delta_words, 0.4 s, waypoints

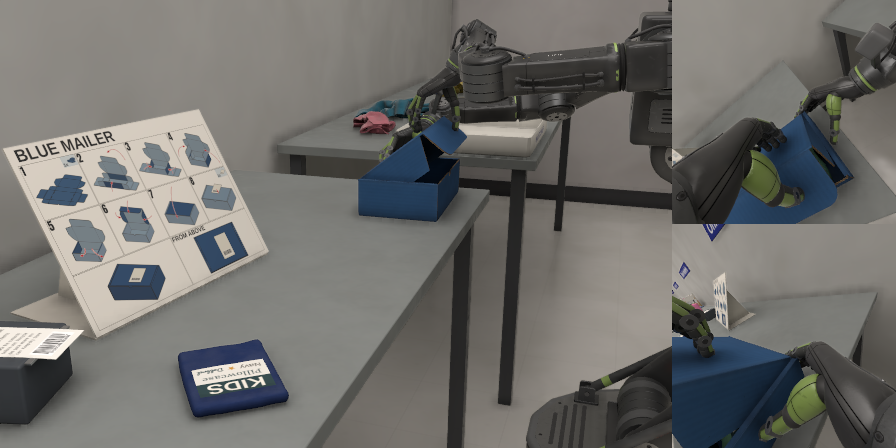R 176 398 1794, 1 57 -82, -100 0 -1, 96, tips 15 -12 123, 21 107 124, 4 106 125, -12 107 122, -28 104 102. L 232 294 1712, 6 100 -3, 94 -7 -33, 71, tips 15 -3 124, 21 -89 125, 4 -89 125, -12 -90 122, -27 -90 109. Base. Camera 466, 0 30 95, 100 1 0

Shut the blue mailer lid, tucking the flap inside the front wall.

R right 0 tipaway 0t500500499i500498501m500500499r500500500l500500500 L left 17 down 28 away 6 tipaway 2 tipleft 5 close 12t500497500i500501500m500500500r500500500l500499500 B500500500
